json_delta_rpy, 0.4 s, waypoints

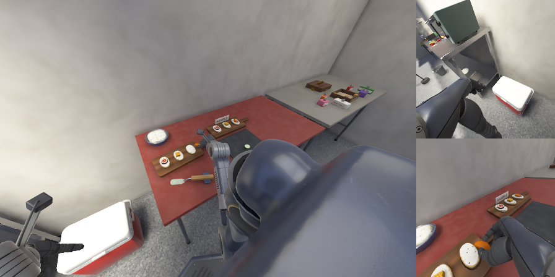R 461 -454 77, 69 16 -71, 23 -97 0, 6, tips 15 32 124, 15 63 125, 7 44 67, -10 41 60, -22 40 54. L 433 131 173, 18 -21 -96, -73 -68 1, 96, tips 15 12 123, 21 -106 124, 4 -106 125, -13 -107 122, -28 -104 102. Base. Head -51 43. Camera 85 -65 623, 46 -57 -68, -78 -63 0

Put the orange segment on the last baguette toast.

{"right": {"position": {"x": 21.8, "y": 20.3, "z": -7.3}, "rotation": {"roll": -0.1, "pitch": 0.1, "yaw": 1.0}, "grip": 0.00, "thumb": {"thumb_x": 0.8, "thumb_y": 6.6, "thumb_z": -1.6}, "index": {"index_x": 0.9, "index_y": -6.7, "index_z": -1.7}, "middle": {"middle_x": -0.1, "middle_y": 0.0, "middle_z": -0.1}, "ring": {"ring_x": -0.1, "ring_y": -0.3, "ring_z": 0.4}, "little": {"little_x": 0.7, "little_y": -0.4, "little_z": 0.3}}, "left": {"position": {"x": -0.1, "y": -0.1, "z": 0.1}}}
